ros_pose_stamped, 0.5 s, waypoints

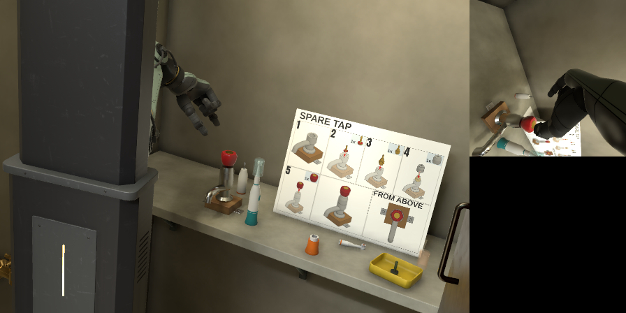R 500 -54 227, -3 -65 -76, 100 -5 0, 50, tips 20 9 149, 20 103 150, 8 52 90, -13 49 79. Camera -1039 -495 758, 91 21 -36, 27 -96 11
pose: {position: {x: 0.5000, y: -0.0544, z: 0.2268}, orientation: {x: 0.679, y: 0.647, z: -0.252, w: 0.238}}
gripper: {position: 0.0495}
thumb: {thumb_x: 0.0196, thumb_y: 0.0090, thumb_z: 0.1485}
index: {index_x: 0.0197, index_y: 0.1030, index_z: 0.1496}
middle: {middle_x: 0.0082, middle_y: 0.0522, middle_z: 0.0896}
ring: {ring_x: -0.0134, ring_y: 0.0488, ring_z: 0.0792}

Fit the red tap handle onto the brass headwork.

finished: true
